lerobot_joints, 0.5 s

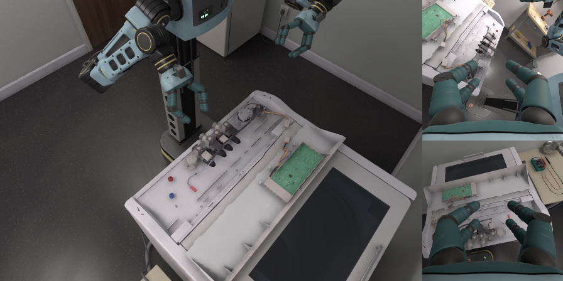R joints -18 58 51 142 -117 89 -54, 423 -398 1291, 75 -8 -65, -19 -98 -10, 44, tips 19 -28 131, 19 32 131, -19 32 131, -19 -32 131. L joints 52 38 -34 108 -76 82 -90, 441 36 1274, -8 -82 -56, -81 -28 51, 45, tips 19 29 132, 19 -33 132, -19 -33 132, -19 33 132. Torso joints 872. Camera 776 -726 1902, -35 40 -84, 73 68 2
{"right_j1.pos": -18.1, "right_j2.pos": 58.2, "right_j3.pos": 50.7, "right_j4.pos": 141.6, "right_j5.pos": -116.8, "right_j6.pos": 89.3, "right_j7.pos": -54.4, "right_grip.pos": 40, "right_thumb_x.pos": 18.6, "right_thumb_y.pos": -28.1, "right_thumb_z.pos": 131.3, "right_index_x.pos": 18.6, "right_index_y.pos": 32.3, "right_index_z.pos": 131.5, "right_middle_x.pos": -18.6, "right_middle_y.pos": 32.3, "right_middle_z.pos": 131.5, "right_ring_x.pos": -18.6, "right_ring_y.pos": -32.3, "right_ring_z.pos": 131.5, "left_j1.pos": 51.6, "left_j2.pos": 37.6, "left_j3.pos": -34.2, "left_j4.pos": 107.5, "left_j5.pos": -76.0, "left_j6.pos": 81.9, "left_j7.pos": -89.9, "left_grip.pos": 41, "left_thumb_x.pos": 18.6, "left_thumb_y.pos": 29.0, "left_thumb_z.pos": 131.5, "left_index_x.pos": 18.6, "left_index_y.pos": -32.6, "left_index_z.pos": 131.6, "left_middle_x.pos": -18.6, "left_middle_y.pos": -32.6, "left_middle_z.pos": 131.6, "left_ring_x.pos": -18.6, "left_ring_y.pos": 32.6, "left_ring_z.pos": 131.6, "t1.pos": 872.0}

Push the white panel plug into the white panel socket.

{"right_j1.pos": -5.8, "right_j2.pos": 74.7, "right_j3.pos": 10.4, "right_j4.pos": 129.3, "right_j5.pos": -123.1, "right_j6.pos": 73.3, "right_j7.pos": -25.1, "right_grip.pos": 16, "right_thumb_x.pos": 18.6, "right_thumb_y.pos": -18.3, "right_thumb_z.pos": 130.3, "right_index_x.pos": 18.6, "right_index_y.pos": 17.8, "right_index_z.pos": 130.0, "right_middle_x.pos": -18.6, "right_middle_y.pos": 17.8, "right_middle_z.pos": 130.0, "right_ring_x.pos": -18.6, "right_ring_y.pos": -17.7, "right_ring_z.pos": 130.0, "left_j1.pos": 55.5, "left_j2.pos": 35.3, "left_j3.pos": -41.9, "left_j4.pos": 104.0, "left_j5.pos": -82.5, "left_j6.pos": 82.0, "left_j7.pos": -67.5, "left_grip.pos": 17, "left_thumb_x.pos": 18.6, "left_thumb_y.pos": 18.6, "left_thumb_z.pos": 130.5, "left_index_x.pos": 18.6, "left_index_y.pos": -18.6, "left_index_z.pos": 129.6, "left_middle_x.pos": -18.6, "left_middle_y.pos": -18.6, "left_middle_z.pos": 129.6, "left_ring_x.pos": -18.6, "left_ring_y.pos": 18.6, "left_ring_z.pos": 129.6, "t1.pos": 872.3}
